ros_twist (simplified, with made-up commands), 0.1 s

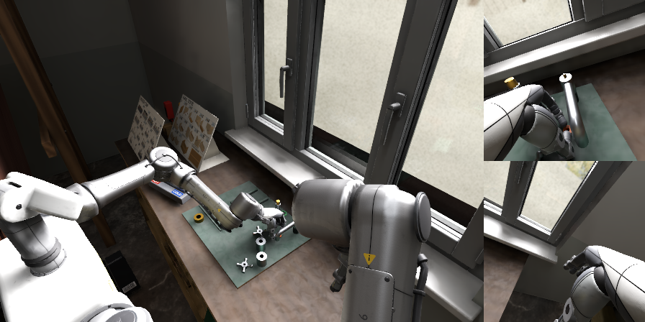R 454 -482 1224, 0 1 -100, 88 -48 0, 104, tips 9 -10 133, 25 112 135, 7 113 135, -11 113 131. L 703 -86 795, 1 -27 -96, -100 -4 0, 1, tips 18 -38 123, 19 -64 124, 7 -47 74, -11 -44 66. Base. Camera 101 -566 1690, 55 61 -57, 71 -70 -5

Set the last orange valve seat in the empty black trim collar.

right_twist: {linear: {x: 0.000, y: 0.000, z: 0.000}, angular: {x: 0.00, y: 0.00, z: 0.00}}
right_gripper: {position: 0.104}
right_thumb: {thumb_x: 0.000, thumb_y: 0.000, thumb_z: 0.000}
right_index: {index_x: 0.000, index_y: 0.000, index_z: 0.000}
right_middle: {middle_x: 0.000, middle_y: 0.000, middle_z: 0.000}
right_ring: {ring_x: 0.000, ring_y: 0.000, ring_z: 0.000}
left_twist: {linear: {x: 0.002, y: 0.000, z: 0.059}, angular: {x: 0.00, y: 0.00, z: 0.00}}
left_gripper: {position: 0.000}
left_thumb: {thumb_x: 0.000, thumb_y: 0.000, thumb_z: 0.000}
left_index: {index_x: 0.000, index_y: 0.000, index_z: 0.000}
left_middle: {middle_x: 0.000, middle_y: 0.000, middle_z: 0.000}
left_ring: {ring_x: 0.000, ring_y: 0.000, ring_z: 0.000}
cmd_vel: {linear: {x: 0.000, y: 0.000}, angular: {z: 0.00}}
